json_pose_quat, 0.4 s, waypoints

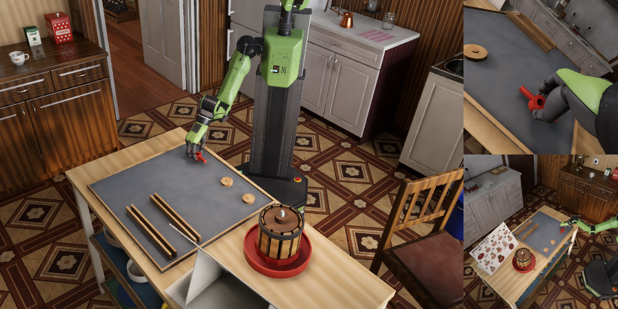R 602 -291 42, 0 0 -100, 89 -45 0, 26, tips 15 27 124, 24 69 125, 6 68 125, -10 41 59. Base. Camera 1981 73 1093, -80 -12 -59, -18 98 3
{"arm": {"position": [0.602, -0.291, 0.042], "rotation": [0.002, -0.852, -0.523, 0.002], "gripper": 0.026, "thumb": [0.015, 0.027, 0.124], "index": [0.024, 0.069, 0.125], "middle": [0.006, 0.068, 0.125], "ring": [-0.010, 0.041, 0.059]}, "base": [0.000, 0.000, 0.000]}

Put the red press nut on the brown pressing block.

{"arm": {"position": [0.603, -0.291, 0.061], "rotation": [0.002, -0.853, -0.521, 0.002], "gripper": 0.012, "thumb": [0.016, 0.044, 0.119], "index": [0.023, 0.059, 0.122], "middle": [0.005, 0.061, 0.122], "ring": [-0.010, 0.042, 0.056]}}
